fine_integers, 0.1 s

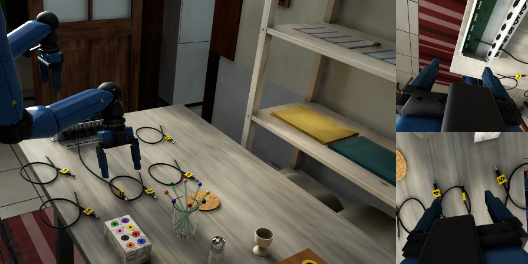R 432 -212 93, -4 -41 -91, -100 9 0, 94. L 443 300 183, 0 0 -100, 0 -100 0, 94. Camera -159 -1146 790, 61 65 -45, 76 -64 10
43215,-21176,9324,18909,-20693,4051,9400,44326,29964,18305,31408,21,32,9400

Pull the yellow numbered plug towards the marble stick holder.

43084,-21205,8530,18652,-20788,4144,9400,44384,29978,18263,31407,22,27,9400
